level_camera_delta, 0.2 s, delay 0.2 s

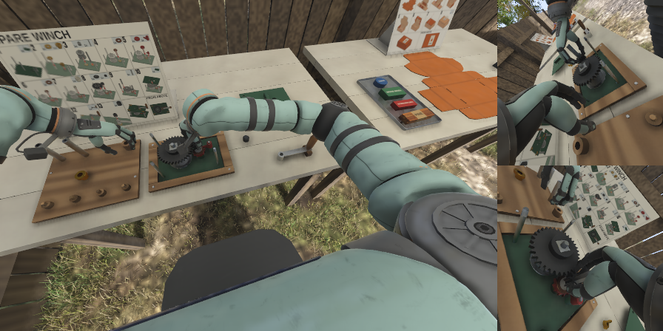R -151 417 318, 0 100 0, -70 0 72, 24, tips 13 21 104, 20 57 105, 5 58 105. L -350 404 282, 0 100 0, -85 0 -52, 34, tips 13 -16 105, 20 -63 106, 5 -63 105. Base. Camera 499, 3 87 50, 100 -4 0

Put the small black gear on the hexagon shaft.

R500498500500500500503t500499500i500502500m500502500 L487473505500488500487t500490498i500506499m500507499 B500500500
